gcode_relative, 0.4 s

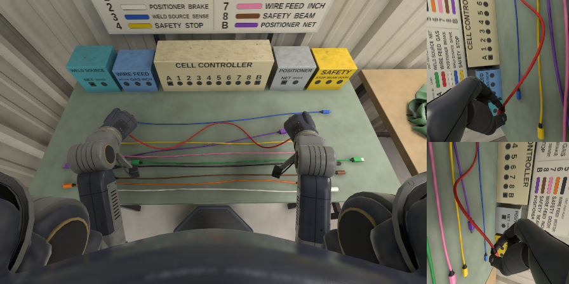R 391 -297 112, 31 -68 -67, 90 43 -2, 3, tips 16 34 124, 16 59 126, 6 45 63, -10 42 57, -22 42 52. L 405 311 114, 39 62 -69, -83 56 3, 4, tips 15 -33 124, 16 -59 125, 7 -45 63, -11 -43 56, -22 -42 51. Base. Head 0 63. Camera 94 0 620, 45 0 -89, 0 -100 0

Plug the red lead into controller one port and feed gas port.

T1 G91 G1 X36.6 Y86.1 Z18.4 A-2.0 B1.1 C12.4 S0.0
T1 M100 (thumb) -0.4 -2.0 0.9
T1 M100 (index) -0.1 2.9 1.5
T1 M100 (middle) 0.1 0.1 1.3
T1 M100 (ring) 0.1 0.1 0.9
T2 G91 G1 X32.3 Y1.9 Z20.4 A0.8 B0.9 C-10.8 S0.0
T2 M100 (ring) -0.6 0.5 1.1
T2 M100 (little) -0.2 0.4 1.2
